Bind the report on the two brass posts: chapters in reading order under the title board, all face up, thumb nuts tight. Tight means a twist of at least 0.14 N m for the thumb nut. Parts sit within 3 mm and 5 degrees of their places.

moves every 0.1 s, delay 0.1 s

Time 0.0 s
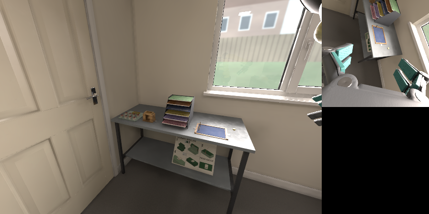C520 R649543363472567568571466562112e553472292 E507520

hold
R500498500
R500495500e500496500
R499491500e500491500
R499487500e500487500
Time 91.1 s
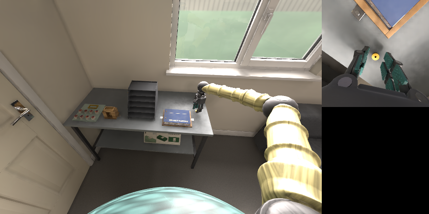C543 R582694454500600500460500592042e630596351 E489543

R499506500
hold
hold
hold
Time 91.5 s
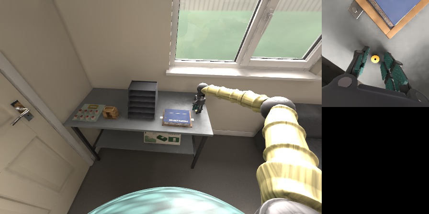C543 R582696454500600500460500591042e629596352 E489543

hold
R499500500
hold
R499500499
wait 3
R499499500500500500460
R499499500500500500460
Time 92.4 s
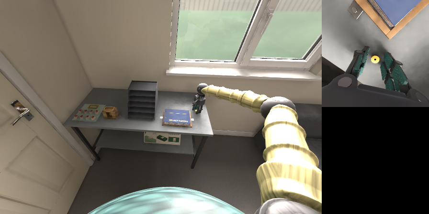C543 R582696454500600500460500592042e629596352 E489543

R499499500500500500460
hold
hold
hold
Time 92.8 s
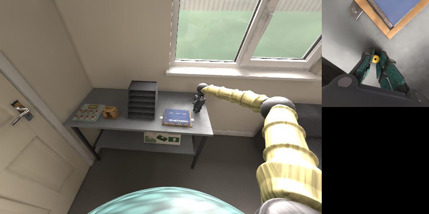C543 R582696454500600500460500592017e629596352 E489543

R500494499
R499485499501502500500
R497473498504505500500
R493463496508507500500
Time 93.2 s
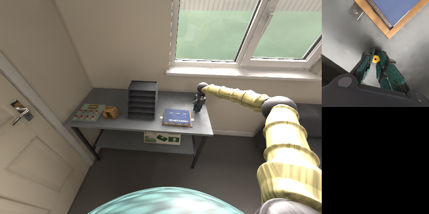C543 R581692454500600501462499592016e632593350 E489543

R490457494512508501500
R486457493514508502500e526485480
R481459491515508502500e523488481
R477463489515508503500e518489485
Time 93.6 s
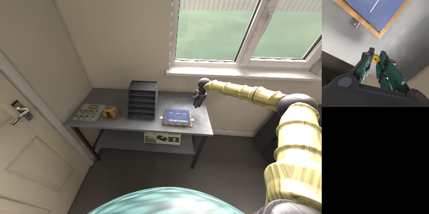C543 R577674451500598520473480594016e643586343 E489543

R472466487514508503500e515491486
R467469485513509504500
R462473483510509504500
R459479480505508504500
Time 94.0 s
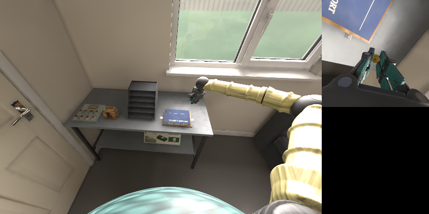C543 R564661446499592540487460591016e647583339 E489543

R455484479501508504500
R454490478497509504500e483502516
R453496478494509503500
R454503478491508503500
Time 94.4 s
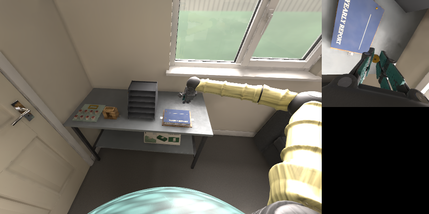C543 R545655436499591540501460591016e640583345 E489543

R455508478488508503500
R458514478485509502500e470508523
R461520480484509502500
R465527483485508501500
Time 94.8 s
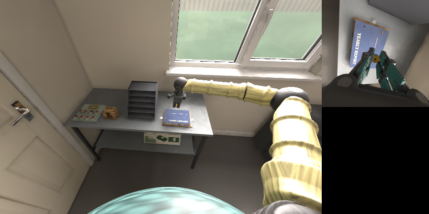C543 R526659427500597523515477596016e627585355 E489543

R472532486486508501500
R479537489487507501500
R487534494491505501500e482520508
R493526497495503500500e489516504
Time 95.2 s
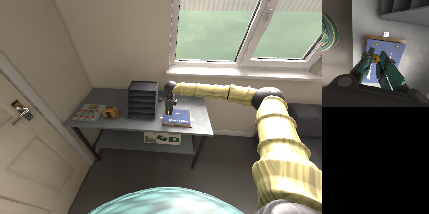C543 R515673421500600503526497597016e616592361 E489543

R498514498
R499506499
R499502499
hold
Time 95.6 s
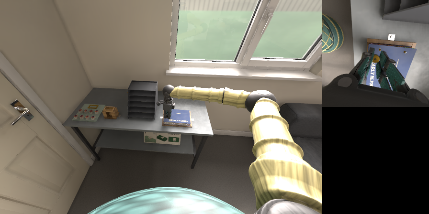C543 R514679421500600500528500596016e615594361 E489543

R500500500
hold
hold
hold
R495502504
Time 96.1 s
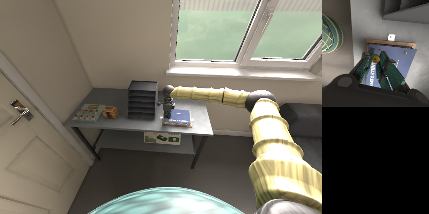C543 R514679421500600500528500596016e615594361 E489543

R491506508
R491508508
R494507506
R497505503
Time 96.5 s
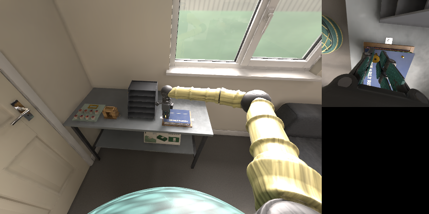C543 R511682424500600500528500596016e610596363 E489543

R500504501
R500504500
R500504500
R500503500
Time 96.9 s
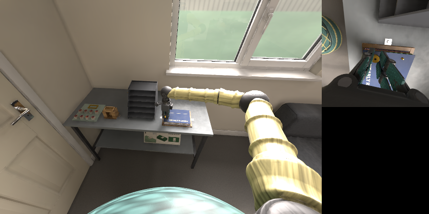C543 R511684424500600500528500596016e610596363 E489543

R500503499
R500504499
R500504500
hold
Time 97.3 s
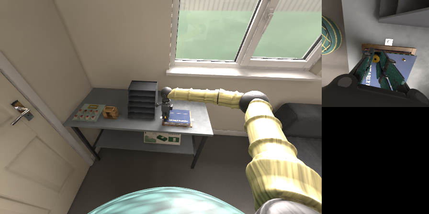C543 R511685424500600500528500596016e610597363 E489543

hold
R500501500500522500500e500506499
R500501500500543500500
R500501500500551500500
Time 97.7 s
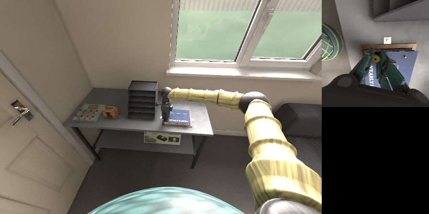C543 R511685424500600500556500583016e610598363 E489543

R500501500500553500500e500506499
R500501500500553500500
R500501500500553500500
R500501500500553500500e501507498
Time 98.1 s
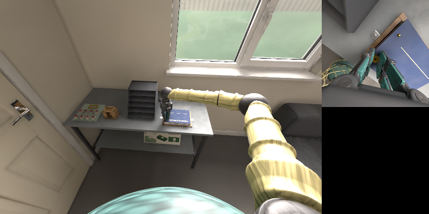C543 R511685424500600500598500519016e610600363 E489543

R500501500500553500500
R500501500500553500500
R500501500500553500500e500508498
R500501500500553500500
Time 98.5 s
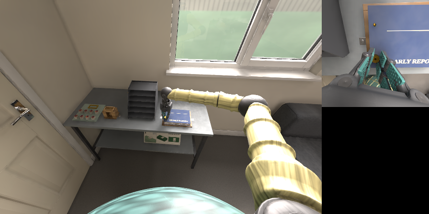C543 R511685424500600501588500453016e610602362 E489543

R500501500500553500500
R500501500499552500500e500508498
R500501500499553500500
R500501500500553500500
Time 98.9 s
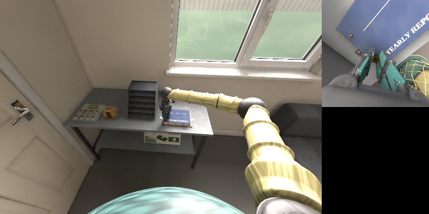C543 R511686424500600500519500402016e611606361 E489543

R500501500500549500500e500509498
R500501500500531500500
hold
R500501500500502500500
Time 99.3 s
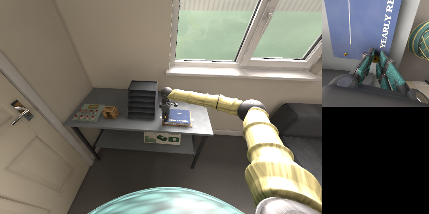C543 R511685424500600500473500404016e611608360 E489543

hold
R500501500500500500513
hold
hold
hold
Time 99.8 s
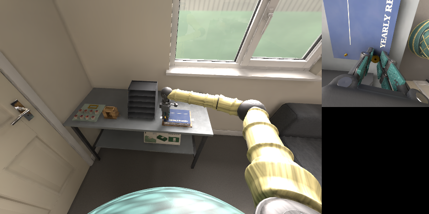C543 R511686424500600500473500404029e611608360 E489543

R499499499500499500500
R499498499500492500500
R500498500500483500500
R500498500500468500500
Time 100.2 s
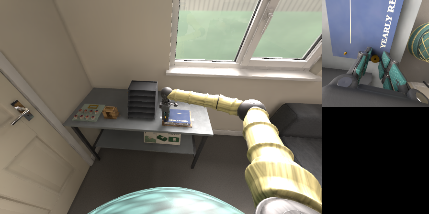C543 R511685424500600500485500401030e611607361 E489543

R500498500500455500500e499494502
R499499500500450500500
R499500500500448500500
R500500500500448500500e500496501
